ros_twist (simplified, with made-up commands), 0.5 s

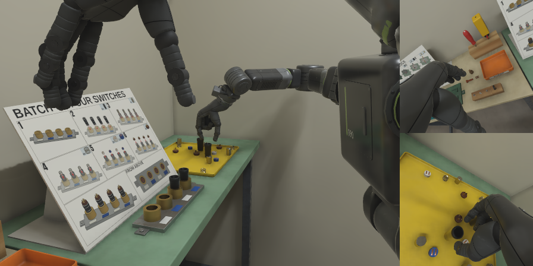R 446 -415 81, 0 0 -100, 89 -46 0, 24, tips 15 19 124, 15 75 126, 6 43 74, -10 40 66, -21 40 59. L 439 369 311, 0 0 -100, -100 0 0, 96, tips 15 12 123, 21 -106 124, 4 -106 125, -13 -107 122, -28 -104 102. Base. Camera 325 672 343, 13 -97 -22, -99 -13 -2

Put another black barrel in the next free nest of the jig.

right_twist: {linear: {x: 0.007, y: 0.000, z: -0.055}, angular: {x: 0.00, y: 0.00, z: 0.00}}
right_gripper: {position: 0.024}
right_thumb: {thumb_x: 0.000, thumb_y: 0.000, thumb_z: 0.000}
right_index: {index_x: 0.000, index_y: 0.000, index_z: 0.000}
right_middle: {middle_x: 0.000, middle_y: 0.000, middle_z: 0.000}
right_ring: {ring_x: 0.000, ring_y: 0.000, ring_z: 0.000}
right_little: {little_x: 0.000, little_y: 0.000, little_z: 0.000}
left_twist: {linear: {x: 0.000, y: 0.000, z: 0.000}, angular: {x: 0.00, y: 0.00, z: 0.00}}
left_gripper: {position: 0.096}
left_thumb: {thumb_x: 0.000, thumb_y: 0.000, thumb_z: 0.000}
left_index: {index_x: 0.000, index_y: 0.000, index_z: 0.000}
left_middle: {middle_x: 0.000, middle_y: 0.000, middle_z: 0.000}
left_ring: {ring_x: 0.000, ring_y: 0.000, ring_z: 0.000}
left_little: {little_x: 0.000, little_y: 0.000, little_z: 0.000}
cmd_vel: {linear: {x: 0.000, y: 0.000}, angular: {z: 0.000}}
